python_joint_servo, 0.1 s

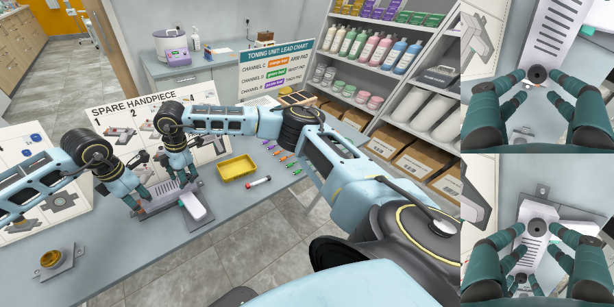R joints 82 28 -83 90 -93 89 46, 488 -66 80, -3 9 -100, -96 -28 0, 32, tips 19 -24 131, 19 24 131, -19 23 131, -19 -23 131. L joints 81 30 -83 95 -97 88 -94, 485 71 76, 2 -8 -100, -93 -37 1, 32, tips 19 24 131, 19 -24 131, -19 -23 131, -19 23 131. Torso joints 693. Base. Camera 125 -39 535, 61 -34 -72, -49 -87 0
right.servo_j([1.427, 0.490, -1.450, 1.578, -1.630, 1.557, 0.798])
right.gripper.move(0.032)
right.move_thumb(0.019, -0.024, 0.131)
right.move_index(0.019, 0.024, 0.131)
right.move_middle(-0.019, 0.023, 0.131)
right.move_ring(-0.019, -0.023, 0.131)
left.servo_j([1.409, 0.526, -1.446, 1.656, -1.694, 1.540, -1.646])
left.gripper.move(0.032)
left.move_thumb(0.019, 0.024, 0.131)
left.move_index(0.019, -0.024, 0.131)
left.move_middle(-0.019, -0.023, 0.131)
left.move_ring(-0.019, 0.023, 0.131)
torso.move(0.693)
base.move(0.000, 0.000, 0.000)

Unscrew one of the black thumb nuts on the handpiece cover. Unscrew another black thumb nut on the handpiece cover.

right.servo_j([1.421, 0.489, -1.443, 1.582, -1.686, 1.538, 1.442])
left.servo_j([1.423, 0.484, -1.451, 1.538, -1.637, 1.553, -2.364])
left.gripper.move(0.031)
